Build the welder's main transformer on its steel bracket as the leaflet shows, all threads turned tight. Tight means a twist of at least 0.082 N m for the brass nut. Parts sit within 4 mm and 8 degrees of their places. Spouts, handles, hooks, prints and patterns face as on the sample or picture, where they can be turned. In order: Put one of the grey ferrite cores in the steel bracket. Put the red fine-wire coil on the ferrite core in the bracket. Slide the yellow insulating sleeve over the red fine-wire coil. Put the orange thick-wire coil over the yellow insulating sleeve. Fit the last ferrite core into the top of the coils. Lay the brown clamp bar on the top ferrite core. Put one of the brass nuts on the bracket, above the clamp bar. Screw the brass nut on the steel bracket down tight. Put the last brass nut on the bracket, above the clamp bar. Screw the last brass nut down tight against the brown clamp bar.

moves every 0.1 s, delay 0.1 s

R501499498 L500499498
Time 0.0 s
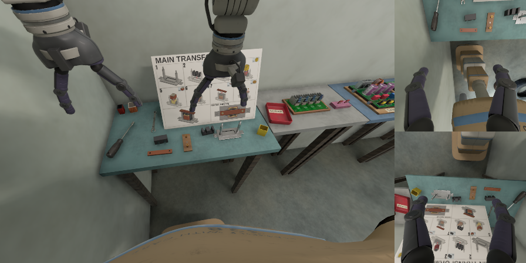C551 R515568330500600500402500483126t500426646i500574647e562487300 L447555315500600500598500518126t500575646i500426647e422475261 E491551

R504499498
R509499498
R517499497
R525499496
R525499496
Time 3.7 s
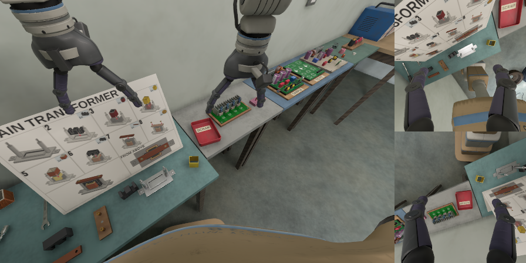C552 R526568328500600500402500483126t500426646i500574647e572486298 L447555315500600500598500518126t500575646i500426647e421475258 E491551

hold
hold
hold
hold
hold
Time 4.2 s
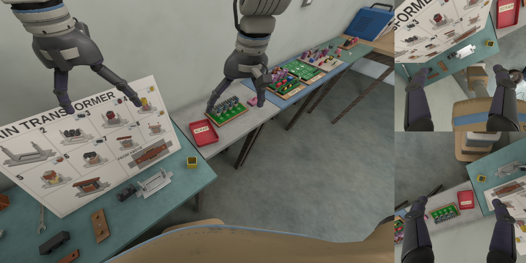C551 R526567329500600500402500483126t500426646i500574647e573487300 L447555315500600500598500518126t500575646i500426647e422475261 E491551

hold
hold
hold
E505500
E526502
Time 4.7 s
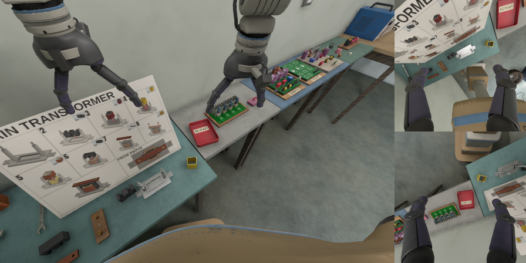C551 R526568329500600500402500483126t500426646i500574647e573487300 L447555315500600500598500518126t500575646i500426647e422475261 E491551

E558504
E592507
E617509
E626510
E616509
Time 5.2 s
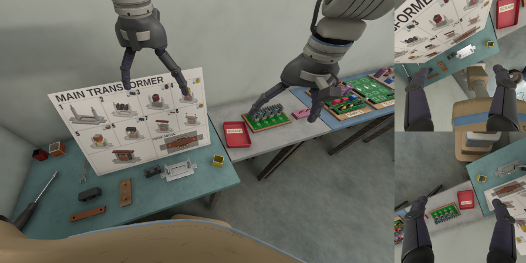C553 R560567313500600500402500520126t500426646i500574647e592486269 L481555330500600500598500480126t500575646i500426647e438475288 E512553

E588507
hold
hold
hold
hold
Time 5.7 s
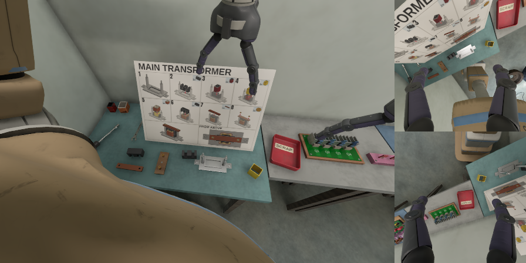C555 R585567287500600500416500554126t500426646i500574647e599486234 L517554331500600500584500446126t500575646i500426647e462474308 E533555

hold
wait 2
L498503498500496500500t500491500i500510500
L496509498500492500500t500488500i500512500e500507511
L493516498500487500500t500489500i500511500e497511519
L491521497500483500500t500491500i500510500
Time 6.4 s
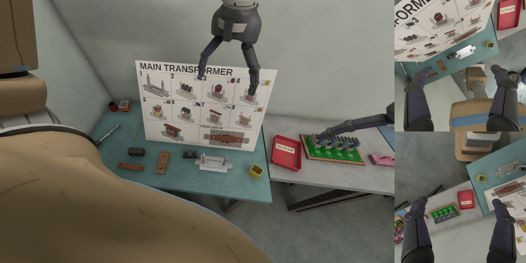C555 R585567287500600500416500554126t500426646i500574647e599486234 L517556331500600500587500450116t500567646i500434647e462475310 E534555

L490525496500479500500t500493500i500511500
L489527496500476500500t500494500i500511500
L489529496500475500500t500495500i500511500
L489529496500475500500t500494500i500511500
L489529495500475500500t500493500i500511500
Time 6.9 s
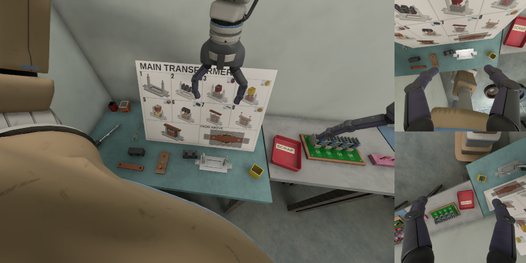C555 R585567287500600500416500554126t500426646i500574647e599486234 L513570330500600499599500486090t500556646i500449647e459482320 E534555

L489529495500474499500t500492500i500511500
L489530496501474499500t500492500i500512500
L489529496500475500500t500492500i500512500
L489529496500475500500t500492500i500512500
L489529496500475500500t500493500i500505500
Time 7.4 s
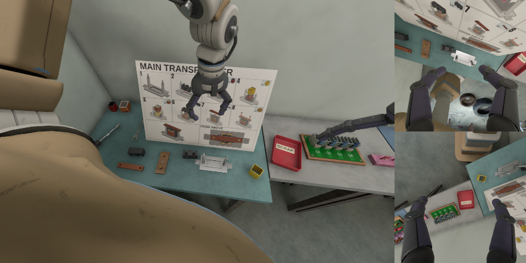C555 R585567287500600500416500554126t500426646i500574647e600486233 L507586328500600500595500531062t500544646i500465647e457491329 E534555

L489529496500475500500t500489500i500505500e502517511
L489529495500475500500t500488500
L489529495501475500500t500497499i500508498
L489530495500474500500t500488496i500521493
L489529496500474500500t500497500i500499500
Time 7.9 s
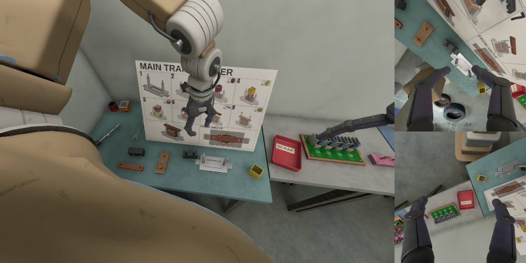C555 R585567287500600500416500554126t500426646i500574647e600486233 L502602326500600500572500569040t500530646i500474647e457500335 E534555

L489529496500474500500
L490529496500475500500e499529512
L490530496500475500500e498532512
L490528496501476500500i500498500
L490525497501478500500e496528508
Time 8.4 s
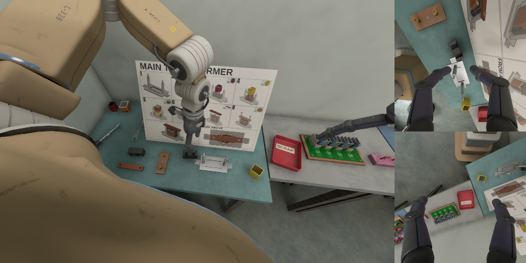C555 R585567287500600500416500554126t500426646i500574647e600486233 L497618324500600499534501594037t500527646i500474647e457514341 E534555

L492521496500481499500e493529507
L493518497500484499500e494524505
L495513498500488500500
L497508498500493500500
L499503498500496500500
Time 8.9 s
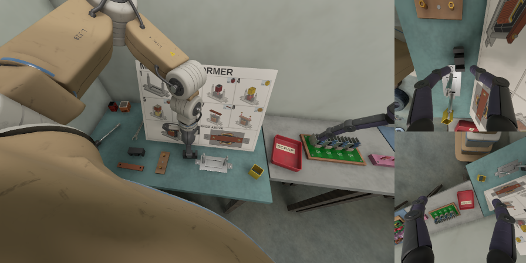C555 R585566287500600500416500554126t500426646i500574647e600486233 L493629323500600500502500600037t500527646i500473646e455526344 E534555

hold
L500499499
hold
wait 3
L500497498
hold
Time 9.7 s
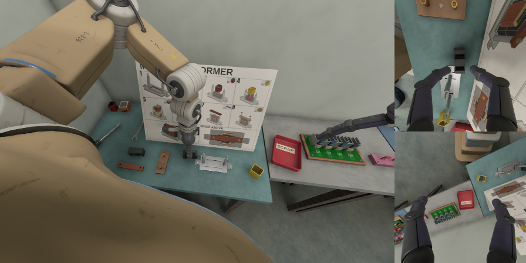C555 R585566287500600500416500554126t500426646i500574647e599486233 L493630323500600500499500600037t500527646i500473646e455527344 E534555

hold
hold
L499505498
L499513497
L499520497501501500500
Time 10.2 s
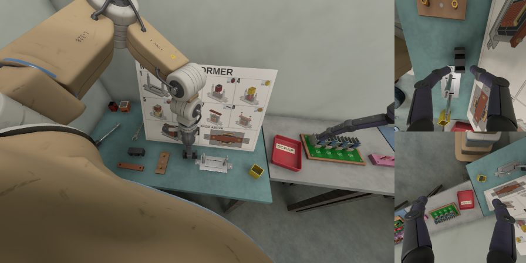C555 R585566287500600500416500554126t500426646i500574647e599486233 L493631323500600500499500600037t500527646i500473646e456527344 E534555

L499523498
L499519499
L499512499
L499505499e498509500
hold
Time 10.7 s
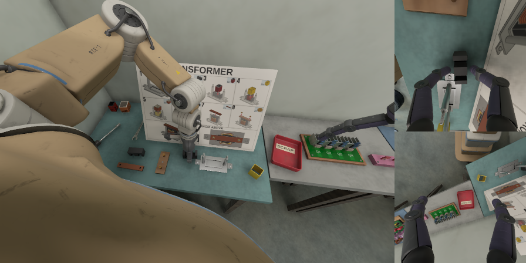C555 R585566287500600500416500554126t500426646i500574647e599486233 L492640323500600500500500600037t500527646i500473646e457535344 E534555

L500499499
Lt500494500i500505500
hold
Lt500494500
Lt500494500i500505500
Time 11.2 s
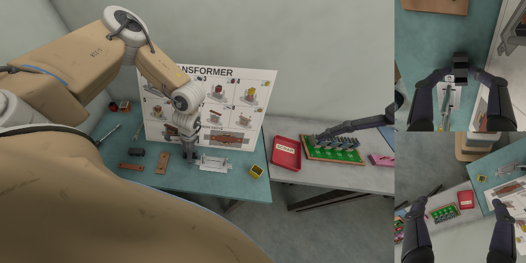C555 R585567287500600500416500554126t500426646i500574647e600486233 L492642323500600500500500600030t500523646i500476646e457537344 E534555

Lt500494500i500505500
Lt500494500i500505500
Lt500494497i500508497
Lt500483492i500526489
Lt500472485i500540477
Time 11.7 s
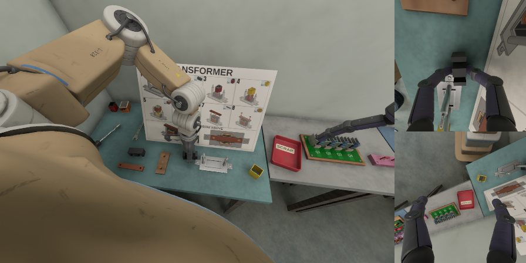C555 R585567287500600500416500554126t500426646i500574647e600486233 L492642323500600500500500600022t500518647i500479647e457537344 E534555

Lt500470483i500543473
Lt500470483i500543473
hold
Lt500471484
hold
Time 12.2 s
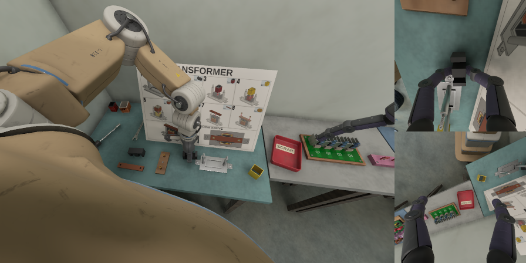C555 R585567287500600500416500554126t500426646i500574647e600486233 L492642323500600500500500600019t500516645i500480646e457537344 E534555

hold
L500491499
L500483499
L500469499500501500500
L500456498500503500500
L503449497500504500500
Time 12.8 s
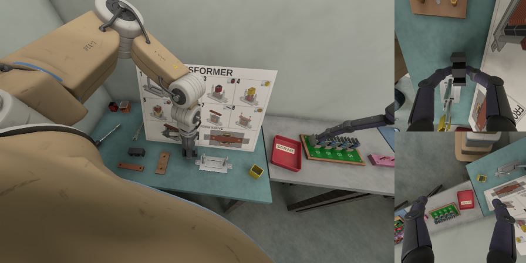C555 R585567287500600500416500554126t500426646i500574647e600486233 L492633323500600500501500600019t500516645i500480646e456533344 E534555

L509453495500504500500
L523465491500504501500e518474492
L536477487500504501500e534482488
L544489484500504501500e543492486
L545496483500503500500e542499485
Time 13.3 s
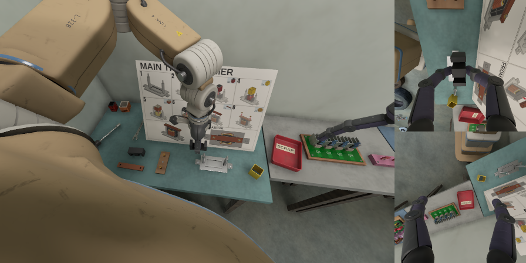C555 R585566287500600500416500554126t500426646i500574647e600486233 L503615319500600500508500600019t500516645i500480646e461518341 E534555

L538504485500502500500
L526511489500502499500
L513522494
L503530498
L499534500
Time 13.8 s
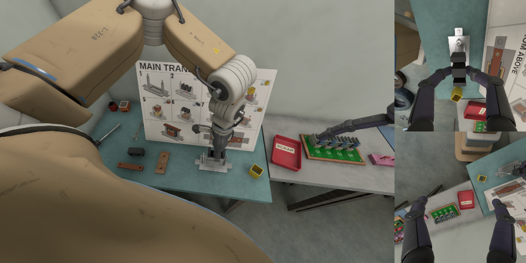C555 R585566287500600500416500554126t500426646i500574647e599486234 L518622314500600500511500599019t500516645i500480646e477521336 E534555

L499531500
L499523499500500500500
L499514499
L499506499
hold
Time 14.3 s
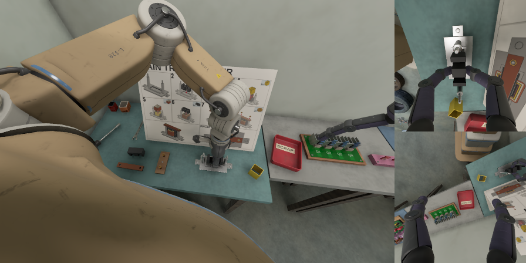C555 R585566287500600500416500554126t500426646i500574647e599486233 L518634314500600500512500599019t500516645i500480646e480532335 E534555

hold
hold
L499498499
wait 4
L498502499
L498505499
L498506499
L498506499i500544472
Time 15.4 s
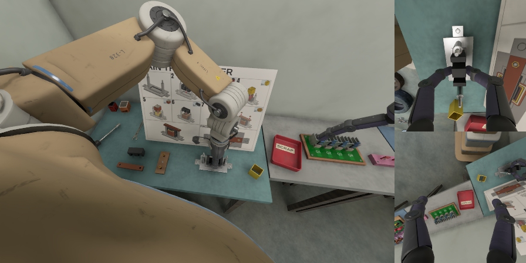C555 R585566287500600500416500554126t500426646i500574647e599486233 L518636314500600500512500599019t500516645i500480646e480534335 E534555

L498505499
L498505499
L499504499
L500503499
L499502499
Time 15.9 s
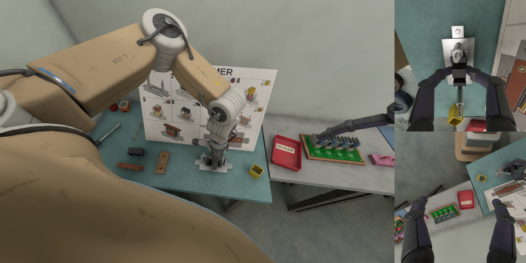C555 R585566287500600500416500554126t500426646i500574647e599486233 L517639314500600500512500599019t500516645i500481646e480536335 E534555

hold
hold
L499500499t500485494i500525490
Lt500501500i500501500
Lt500502500i500498500
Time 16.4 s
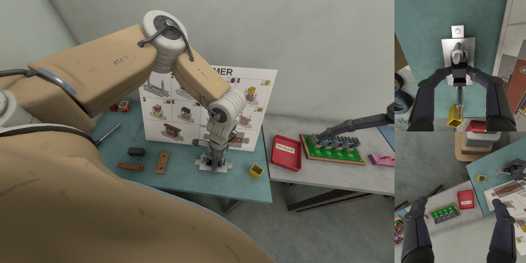C555 R585566287500600500416500554126t500426646i500574647e599486233 L517640314500600500512500599019t500517645i500480646e480537335 E534555

Lt500504500i500496500
R499499499 Lt500507500i500494500
Lt500508500i500494500
Lt500505500i500497500
hold
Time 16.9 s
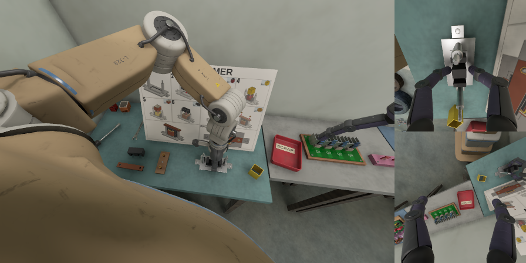C555 R585567287500600500416500554126t500426646i500574647e599486233 L517640314500600500512500599035t500525646i500474646e480537335 E534555

L499495499
L499489499e500490500
L499478499
L499464499
L498456499
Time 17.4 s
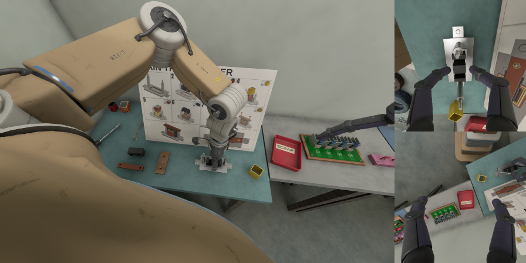C555 R585567287500600500416500554126t500426646i500574647e599486233 L517635314500600500512500599036t500526646i500474646e480534335 E534555

L497455500
L490463502500500501500t500507500i500494500
L480476504500500502500
L467488507500501503500e477487508
L455496510501501504500
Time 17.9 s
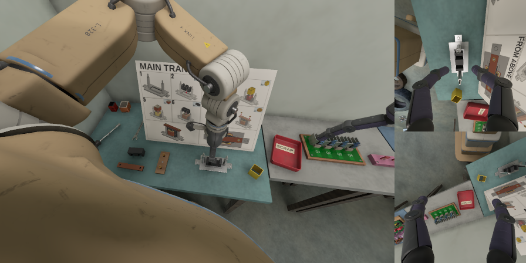C555 R585567287500600500416500554126t500426646i500574647e599486234 L512617316499600500512500599046t500532646i500469646e473520337 E534555

L446499513501502505500
L444500513501502506500
L444500513500501506500
L445500512501501506500
L445500513501502505500e457499504
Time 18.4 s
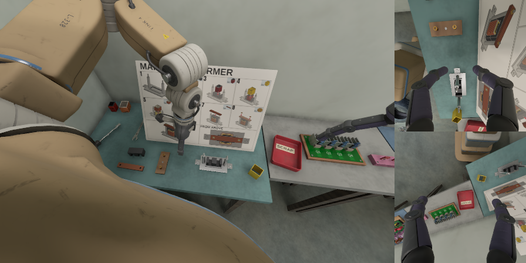C555 R585567287500600500416500554126t500426646i500574647e600486233 L485617322491600501514500599049t500533646i500468646e455518342 E534555

L445500513501502505500e456499501
L445500513501501506500
L445500512501501506500
L446501514501502506500
L448501516501502505500
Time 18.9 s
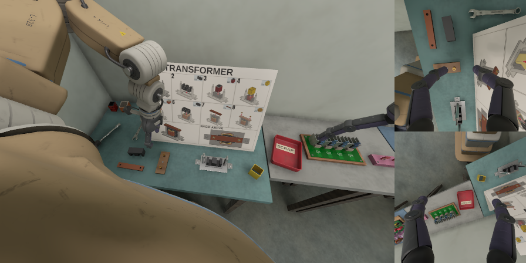C555 R585567287500600500416500554126t500426646i500574647e600486233 L456618329482598503517500599049t500533646i500468646e431519342 E534555

L449501520502501505500
L450502523502501506500e457509484
L451504527502502506500e464509483
L454504529502502506500
L454504531502502506500
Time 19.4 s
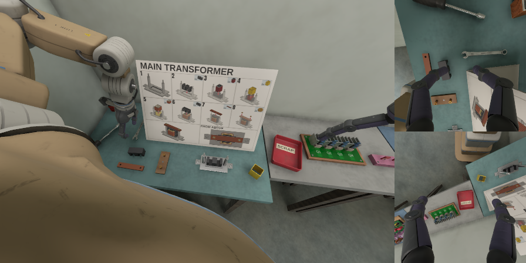C555 R585566287500600500416500554126t500426646i500574647e600486233 L430620341474597505520500598049t500533646i500468646e406524334 E534555

L454505532502501506500
L455505534502501506500
L457505536503502506500
Re500501502 L461505540503502506500e497511498
L465505544503502506500e505510506
